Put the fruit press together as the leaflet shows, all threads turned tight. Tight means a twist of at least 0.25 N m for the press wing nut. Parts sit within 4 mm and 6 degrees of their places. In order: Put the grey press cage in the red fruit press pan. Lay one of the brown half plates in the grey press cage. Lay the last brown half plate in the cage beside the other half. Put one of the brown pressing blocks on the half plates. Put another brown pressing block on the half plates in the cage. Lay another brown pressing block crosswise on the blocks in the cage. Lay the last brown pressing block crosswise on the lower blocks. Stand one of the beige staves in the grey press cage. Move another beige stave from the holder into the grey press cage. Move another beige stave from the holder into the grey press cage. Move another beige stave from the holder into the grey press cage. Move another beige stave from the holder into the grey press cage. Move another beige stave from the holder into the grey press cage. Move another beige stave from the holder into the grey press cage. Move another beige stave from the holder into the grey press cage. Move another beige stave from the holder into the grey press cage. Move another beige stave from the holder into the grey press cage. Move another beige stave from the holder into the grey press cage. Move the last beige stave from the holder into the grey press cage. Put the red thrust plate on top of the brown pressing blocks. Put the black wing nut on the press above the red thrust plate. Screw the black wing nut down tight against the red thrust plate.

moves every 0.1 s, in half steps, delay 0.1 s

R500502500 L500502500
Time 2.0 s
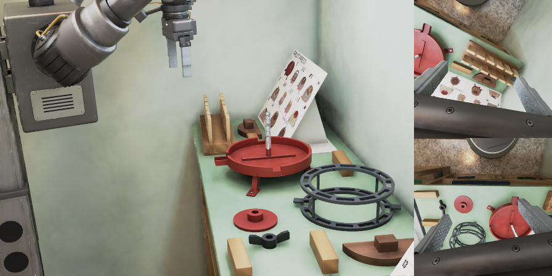C520 R479573584500600500468500595110e495496523 L477565690500600500468500595110e423490721

R500508500 L500508500
R500520500e500518500 L500520500e500518500
R500538500e500536500 L500538500e500536500
R500552500e502548500 L500552500e502548500
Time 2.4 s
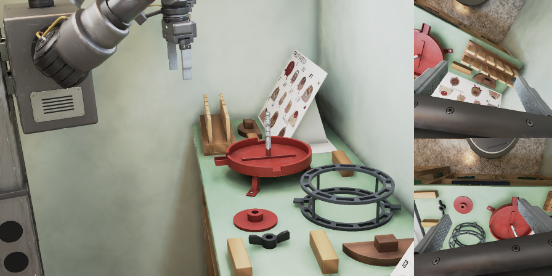C520 R479577584500600500468500595110e495500524 L477568690500600500468500595110e424493722

R500552500e504548501 L500552498e502548502
R500552500e502548500 L500552498e502548502
R500542500e498542498 L500542500e498544498
R498528498e494530497 L498526500e497532495
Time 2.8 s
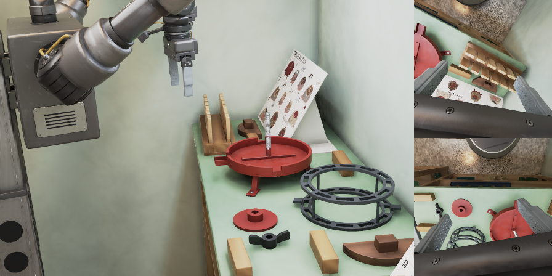C520 R479587584500600500468500595110e495509524 L477579690500600500468500595110e424503722

Le497512495
hold
R500500500 L500502500
hold
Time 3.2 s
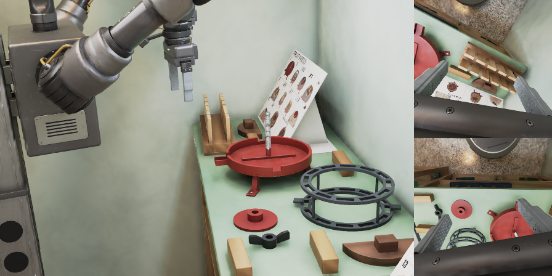C520 R478588584500600500468500595110e495511523 L477579690500600500468500595110e423505721

hold
B500500499
B500500491
B500500475
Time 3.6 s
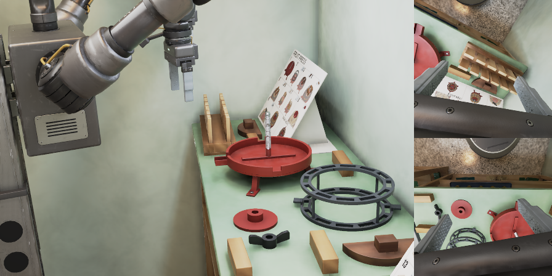C520 R478588583500600500469500595110e494511523 L478580689500600500469500595110e424505721

B500500457
R501504494 L503502494 B500500443
L503502492 B500500434
B500500432
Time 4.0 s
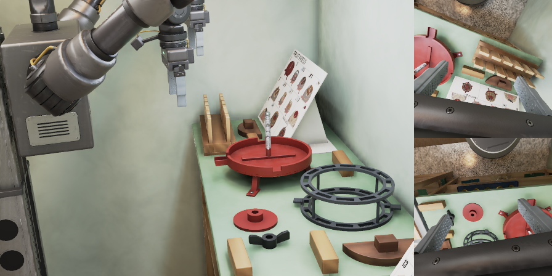C520 R475588568500600500484500599110e481511506 L491580673500600500484500599110e443505713

L500500498 B500500437
B500500446
L498502504 B500500459
B500500477
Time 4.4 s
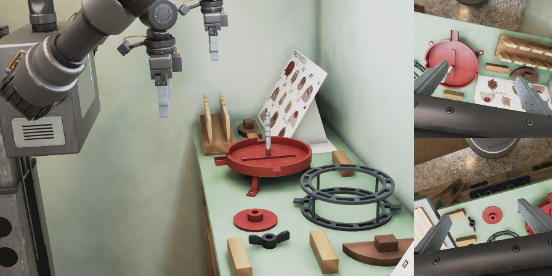C520 R469588554500600500500500600110e465511492 L502579655500600500500500600110e461505702

L499502504 B504500498
R501500504 B516500520
L501504506 B532501539
R511504507 L509508507 B542502550
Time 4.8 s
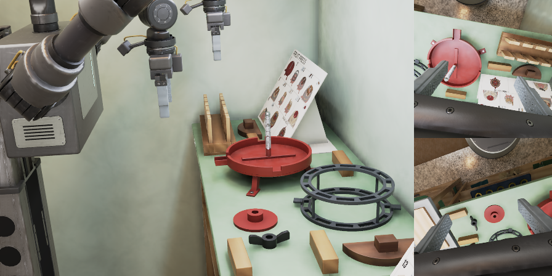C520 R476587557501600501496499600110e476511495 L504578659501600500496500600110e463505705

B543502552
B536501543
B521501524
hold
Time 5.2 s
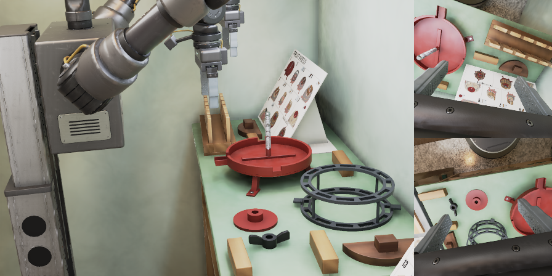C520 R499588572499600500484500599110e503511509 L514581677499600499483500599110e463505715

L480494489
hold
R492500496
hold
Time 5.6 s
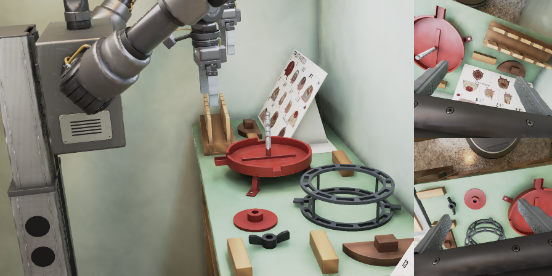C520 R494587570501600500483500599110e503511508 L510578675501600500483500599110e463505715

hold
hold
hold
L490496498
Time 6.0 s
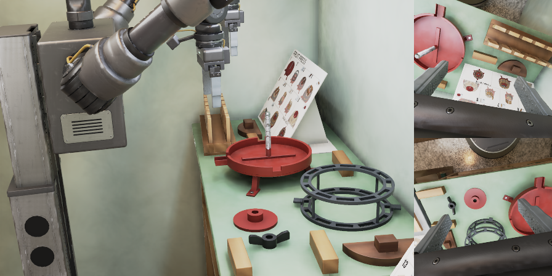C520 R497588570500600500484500599110e502511508 L512580675500600500484500599110e464505715

hold
R508508500500502500460 L504506506500502500460
R528524497500508500460e498502494 L505518526500512500460e486494508
R548542491502518500460e496500490 L503528550500526500460e479498519
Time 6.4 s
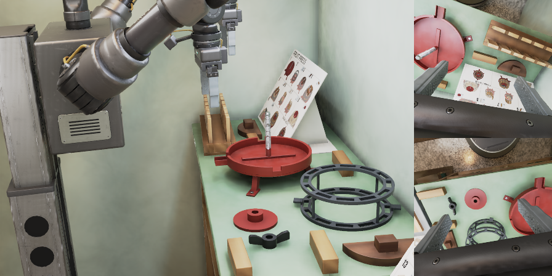C520 R498590570500600500486500599099e502511508 L512581677500600500487500599105e463505715

R570562484504534500460e508520486 L500538580500548500460e477512537
R587578480504546500469e524544485 L501548600500570500470e479526551
R599588479506558500500e528550487 L505554610500582500500e477530551
R605592479506566498500e530556487 L507554610500588500500e481536551
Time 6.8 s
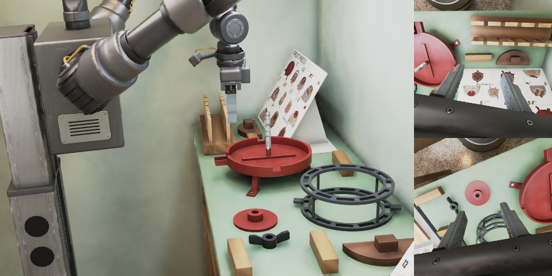C520 R514604567500600503516497599053e506518505 L512589695500600500530500595060e458509724

R605590477506570496500e532564489 L505554608502584500500
R603590477506570494500 L501550602502574500500
R603588477506570494500 L500540582502554498500
R603588477504568494500 L500528556500532498500
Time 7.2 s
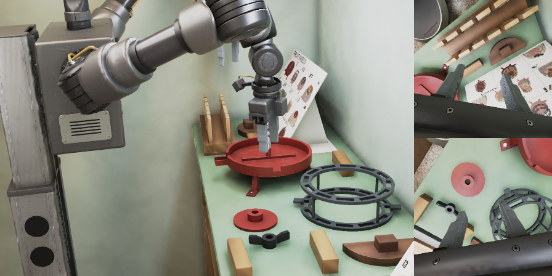C520 R535622562504600506560493580053e513532504 L513599716500600500573500568060e455516733

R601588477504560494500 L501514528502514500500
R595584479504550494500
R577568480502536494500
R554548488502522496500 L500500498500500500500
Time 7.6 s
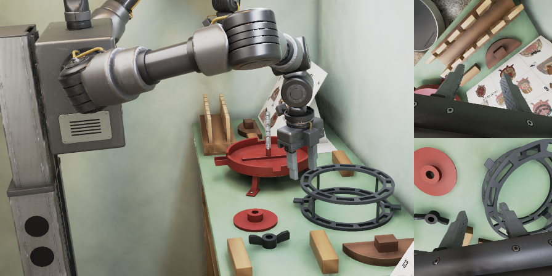C520 R554638558509599506584490554053e518545506 L513601719500600500577500564060e454517734

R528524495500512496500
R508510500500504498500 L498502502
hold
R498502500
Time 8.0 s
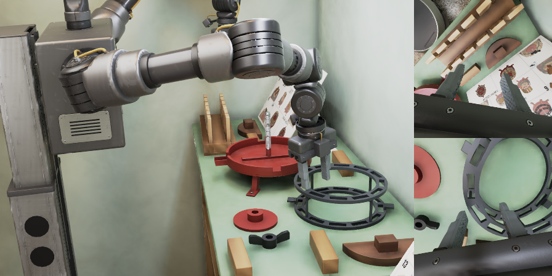C520 R558641557510599505586489549053e519547507 L513601720500600500577500563060e454517734

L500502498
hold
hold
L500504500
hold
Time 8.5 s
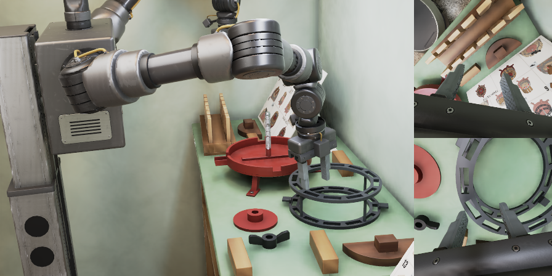C520 R558641557510599506586488549053e519547507 L513601719500600500577500563060e454517734

hold
R498504502
R480512509
R461524519
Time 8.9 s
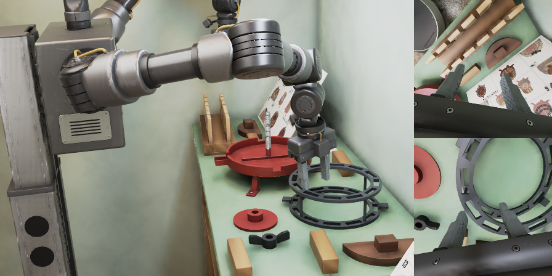C520 R556641558510599506586489549053e519547507 L513601719500600500577500563060e455517734

R466550517
R482572509
R494578502
R500566500502500500460 L502502498
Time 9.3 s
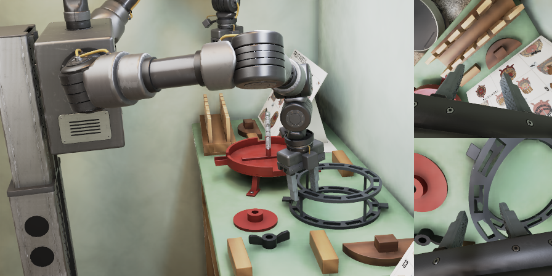C520 R552653560510599505586489549053e521555508 L513601719500600500577500563060e455517734

R500538500500500500460
R498514500500500500460
hold
R500502498500500500461
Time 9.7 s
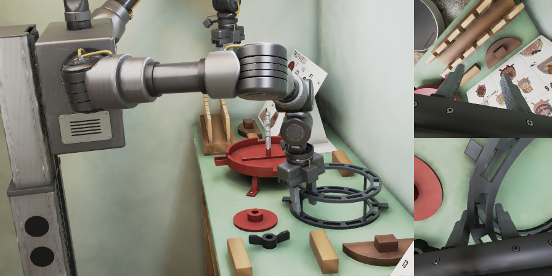C520 R551658560510599506586489549027e522558509 L513601719500600500577500563060e455517734

hold
R502498500
R500474502
R500446504502502498500
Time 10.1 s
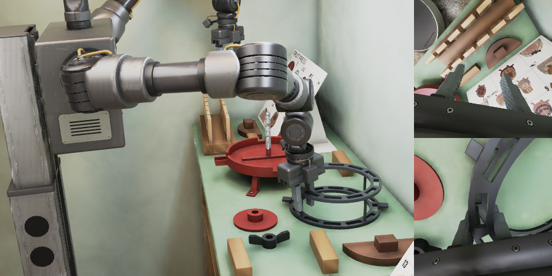C520 R551657560508600505586491549027e522557509 L514601719500600500577500563060e455517734

R498412512
R493392518502504496500
R487390534502508496500
R481404549502514496500
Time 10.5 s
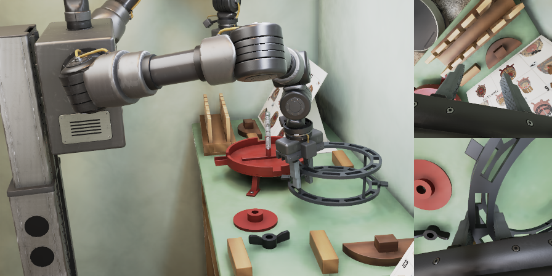C520 R550638564509599505588490546027e520546509 L513601719500600500577500563060e455517734

R474418569502520496500
R470426583502526498500
R468432587500530498500e498442578
R468434587500532496500e490432582
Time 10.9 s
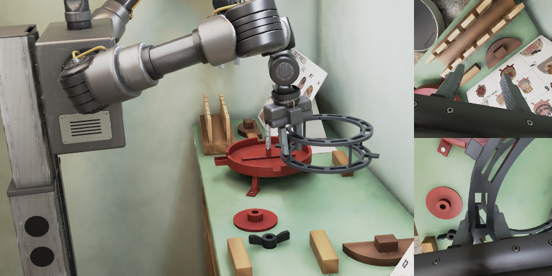C520 R544623579509600503595491529027e520535522 L514601719500600500577500563060e455517734

R468434585502536496500e484434580
R466434585502538496500e476434583
R465438587502542496500e473442587
R463448591500544496500e469448593
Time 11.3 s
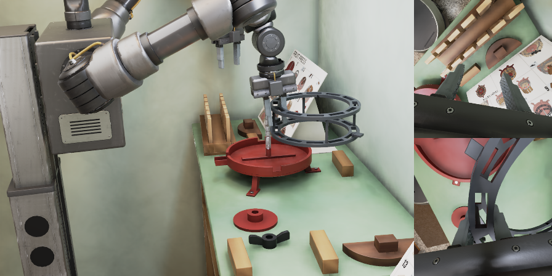C520 R537610596510600500600490501027e516522540 L514601719500600500577500563060e455517734

R461464597500548496500e467460601
R459478601500548496500e471478605
R459490603500548496500e467488607
R459500603500546496500e463494609
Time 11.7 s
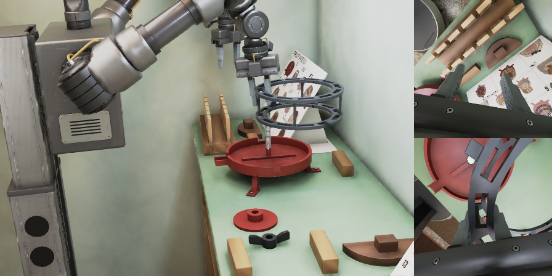C520 R529604617509600496594490466027e510518561 L514601719500600500577500564060e455517734

R461518595500540496500e467512605
R464538585500534496500e477532593
R470564573500526496500
R474582561498520496500
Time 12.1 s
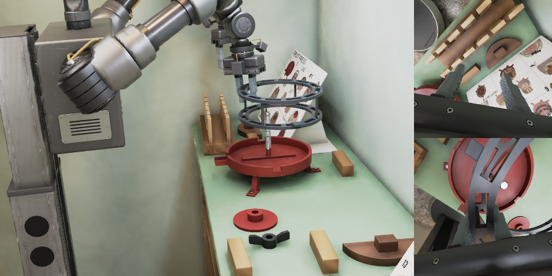C520 R522612635508600494582490443027e505524580 L513601719500600500577500563060e455517734

R479592551498514496500
R481592545498512496500
R487580532500508496500
R491562518
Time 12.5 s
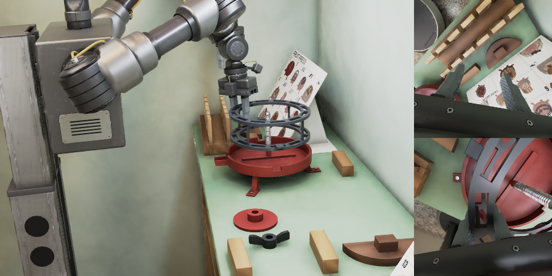C520 R518630645507600494576490436027e505538592 L514601720500600500577500563060e455517734

R498534504498502496500
hold
hold
hold
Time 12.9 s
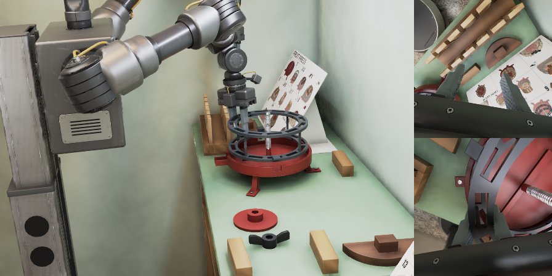C520 R518635645508600494576490435026e505542593 L514601719500600500577500563060e455517734

R500498498496500496500
hold
hold
R500502498496500496500
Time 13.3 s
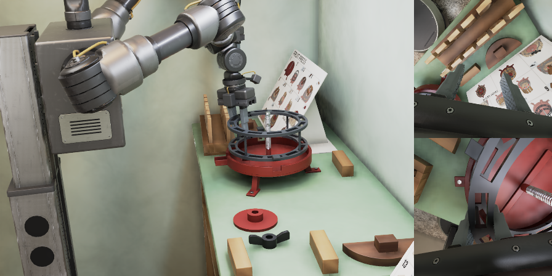C520 R518635646508599493575489435026e504542594 L514601719500600500577500563060e455517734

R500508498
R500514498
R500516498
R500522498
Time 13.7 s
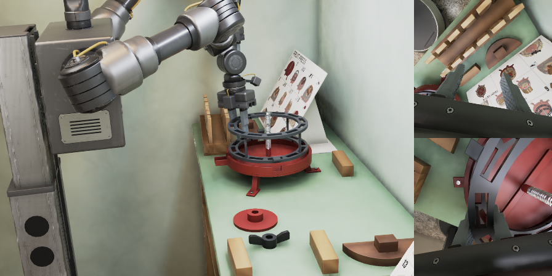C520 R518638645509599492575488435026e504543595 L513601719500600500577500563060e455517734

R498530498
R498530498498500496500e506530502
R500524498
R500516498
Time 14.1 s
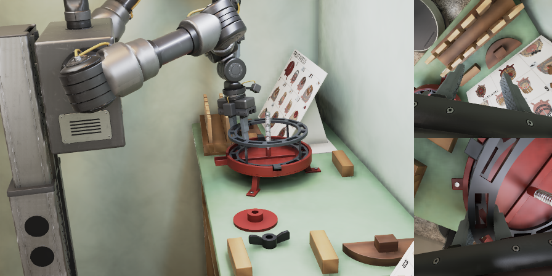C520 R518644645509599492575488435027e506549595 L513601719500600500577500563060e455517734

hold
hold
R498498500
hold
hold
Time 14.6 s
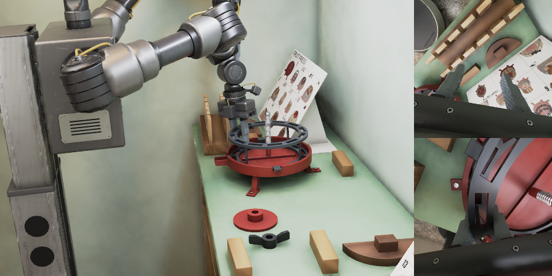C520 R518644645509599492575488435026e506549595 L513601719500600500577500563060e455517734

hold
R500500498500500500510
R500500498500500500508
hold
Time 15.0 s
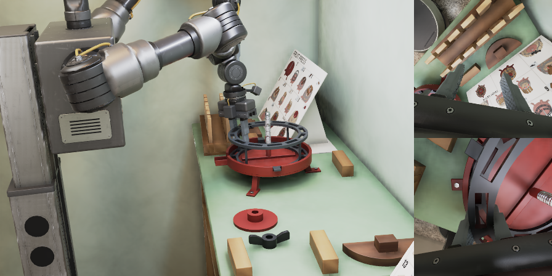C520 R518644645508599493575489435036e506550595 L513601719500600500577500563060e455517734

hold
R500494498 L502510500500506500506
R500470498 L508528504500524500500e512520506
R500444496 L516546508500544500500e520534511
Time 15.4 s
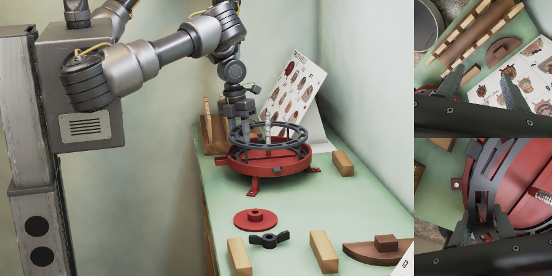C520 R518641645509599492575488435034e506548595 L514603720500600500581500558066e456518734

R500424490 L520560511500566500500e526548515
R499424472 L520566511500580500500e528548511
R498440436e522440433 L520564511500588500500e526548511
R499458400502500502525e533438405 L520558507500590498500e522544507
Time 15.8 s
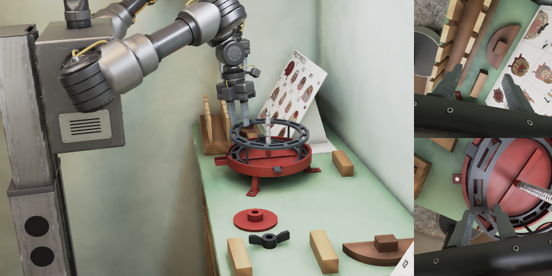C520 R517627641509599493576489436036e507536587 L518616723499600500600501509066e461528737

R502468370e537444385 L520554505500590498500e520546509
R506474354498502502500e538458375 L520554503502590498500e520540505
R509480344496502504500e532468373 L524554499502590500500e522542503
R509480346496502504500e518470376 L524552497502590500500e520544503
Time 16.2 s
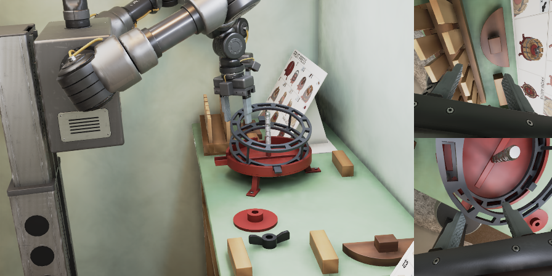C520 R515619618506600498577494436062e515526562 L521627725500600500586500448066e466536737

R509480346 L522556503502590500500e520548503
R498478364496500502500 L522560509500590498500e518550503
R491470376498500502500 L515566518500588498500e518550501
R491470376500500504500 L516566518500578498500e518550498
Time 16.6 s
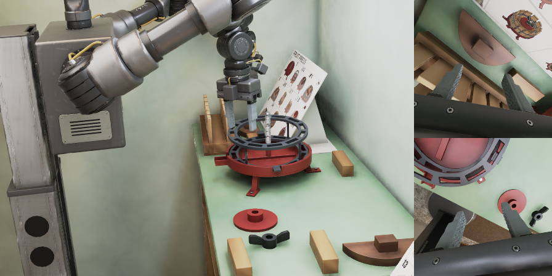C520 R516614589505600497576495435060e515521534 L526639726500600500538500408066e470546737

R493470372 L516556510500562500500e516542496
R496474368502500504500 L514540502500540500500e512532496
R494474366502500504500e448492362 L506522502500520500500e506518498
R492472372502500504500e432486370 L500508502
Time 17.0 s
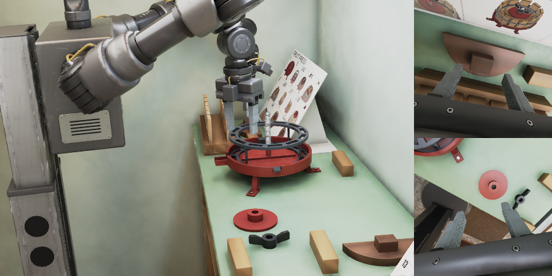C520 R515608563503600499576497435060e507519506 L529648728500600500507500400066e473553736

R491470376500500504500e423490378
R493472386500500504500e427502392 L500502500
R495480408e442508418
R498490436500500502500e457502449
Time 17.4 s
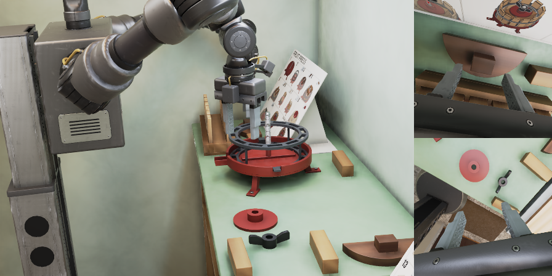C520 R513602541501600500576499435060e493518484 L529648728500600500507500400066e473553736

R499498470
hold
hold
R500502500
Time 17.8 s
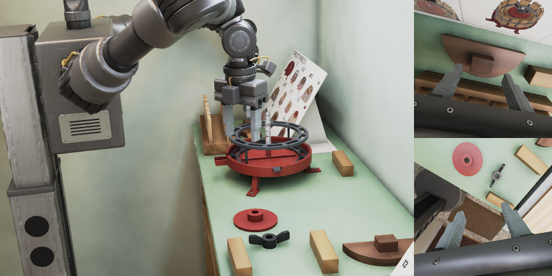C520 R513601537501600500576500435060e490518481 L529648728500600500507500400066e473553736

hold
hold
hold
R500502498 L498500500
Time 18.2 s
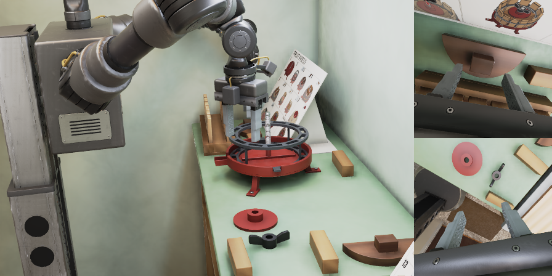C520 R513601537501600500576500435060e490518481 L529648728500600500507500400066e473553736

hold
hold
hold
L500528500
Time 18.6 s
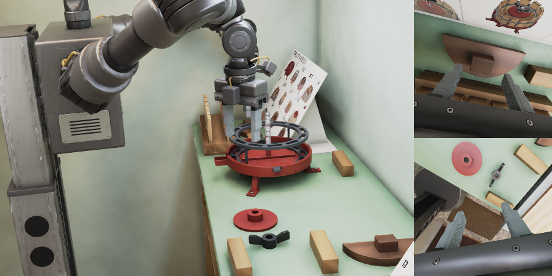C520 R513601536501600500576500435060e490518481 L529648728500600500507500400066e473553736

L502554502
L500564502
L502554502500500498460
L500532500502500498460
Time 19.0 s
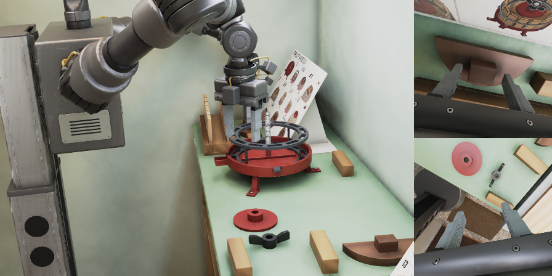C520 R513601536500600500576500435060e490518481 L529658728500600500507500400066e475560736

L500512500500500498460
L500500498500500500460
L498502500500500500460
L500502500500500500490
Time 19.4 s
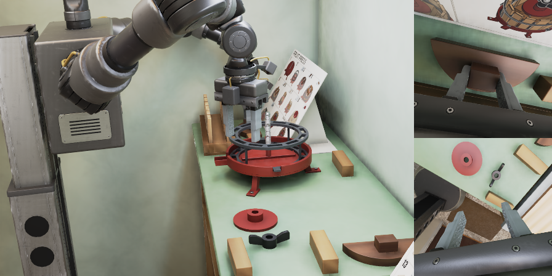C520 R513601536501600500576500435060e490518481 L529660728501600500507500400042e475561736

L500496500500500500490
L500472496500500500490
L500442486500498500500
L503422458500490500500
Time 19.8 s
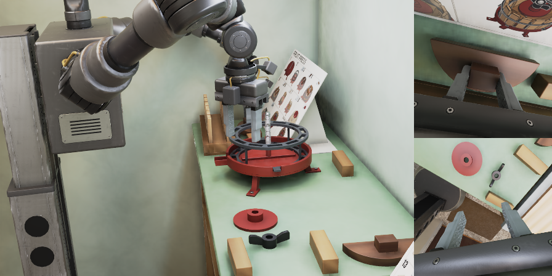C520 R513601537500600500576500435060e490518481 L529654727501600500508500400042e474557736

L504416428500480500500
L507422398500470500500
L509430382500462502500e531458459
L510436374500454502500e540448443
